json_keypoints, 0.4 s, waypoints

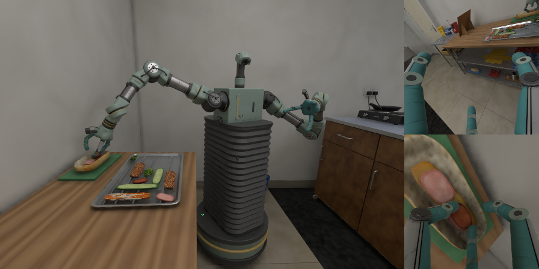R -26 -847 71, -23 -49 -84, -96 -2 27, 51, tips 0 -34 146, 27 15 146, -30 19 147. L 420 71 255, 24 -93 -27, -95 -28 12, 142, tips 0 82 147, 71 -41 147, -71 -41 147. Base. Camera 1025 -805 389, -85 46 -24, 47 88 1
{"right": {"points": [2.0, -788.0, 171.3, 8.5, -846.6, 61.0, -59.5, -847.9, 80.3], "thumb": [0.0, -33.8, 146.2], "index": [27.2, 15.2, 145.6], "middle": [-29.7, 18.7, 146.7]}, "left": {"points": [392.0, 182.9, 287.7, 343.2, 48.4, 264.8, 497.8, 93.4, 245.6], "thumb": [0.0, 82.0, 146.6], "index": [71.1, -41.0, 146.5], "middle": [-71.1, -41.0, 146.5]}, "base": [0.0, 0.0, 0.000]}

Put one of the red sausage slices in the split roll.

{"right": {"points": [1.3, -786.8, 171.2, 19.6, -845.2, 57.5, -72.0, -847.0, 83.6], "thumb": [0.0, -45.3, 146.3], "index": [39.6, 22.6, 146.7], "middle": [-39.6, 22.6, 146.6]}, "left": {"points": [391.6, 183.3, 287.6, 342.9, 48.9, 265.0, 497.4, 93.8, 245.8]}, "base": [-0.3, 0.3, 0.000]}
